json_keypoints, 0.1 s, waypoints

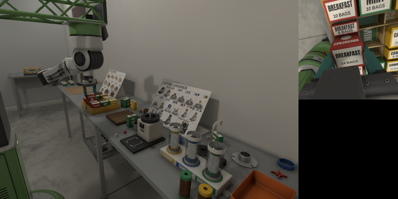R 469 482 128, 0 0 -100, 100 0 0, 65. Base. Camera 75 -808 483, 59 75 -30, 79 -62 1
{"arm": {"points": [469.1, 481.9, 247.5, 426.4, 482.4, 127.6, 511.4, 482.2, 127.5]}, "base": [0.0, 0.0, 0.000]}

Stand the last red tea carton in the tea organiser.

{"arm": {"points": [468.9, 482.6, 209.0, 428.3, 482.4, 89.0, 509.9, 481.9, 89.1]}, "base": [-0.5, 0.1, 0.000]}
